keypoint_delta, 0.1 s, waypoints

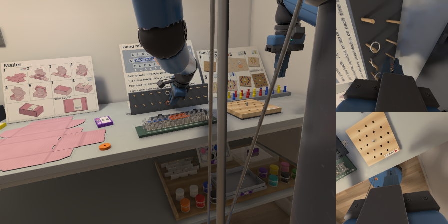R 374 87 649, 0 99 14, 100 0 -2, 2. L 6 203 855, -29 73 62, 10 67 -74, 12. Base. Camera 250, -2 28 96, 100 8 0

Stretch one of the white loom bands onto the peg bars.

R500500500496501501505501501 L498501503500502497500503498 B500500499
